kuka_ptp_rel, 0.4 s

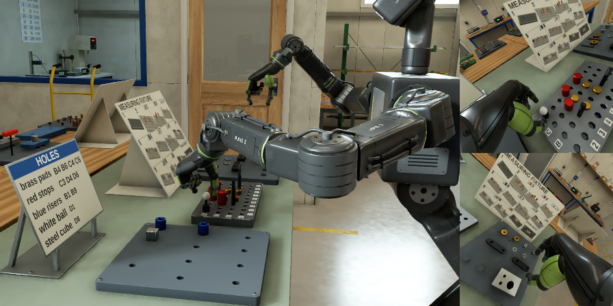R joints 51 74 -12 110 79 -96 19, 432 -405 222, 0 0 -100, 100 9 0, 28, tips 15 17 124, 15 76 125, 6 44 75, -10 40 66, -21 39 60. L joints 75 52 -76 103 80 -54 34, 515 135 61, -14 -30 -94, -92 39 1, 24, tips 15 -19 124, 15 -74 126, 6 -44 73, -10 -39 64, -22 -39 59. Torso joints 410. Base. Camera 296 1172 399, 14 -96 -22, -99 -15 2

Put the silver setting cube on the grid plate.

R: PTP_REL {A1 0.20, A2 -0.09, A3 -0.07, A4 -0.10, A5 -0.02, A6 -0.14, A7 -0.05}
R: GRIP(28.5)
L: PTP_REL {A1 4.17, A2 3.43, A3 -2.45, A4 -2.44, A5 -5.68, A6 -3.35, A7 3.64}
L: GRIP(24.0)
L: SET_ring({ring_x 0.0, ring_y -0.9, ring_z 1.7})
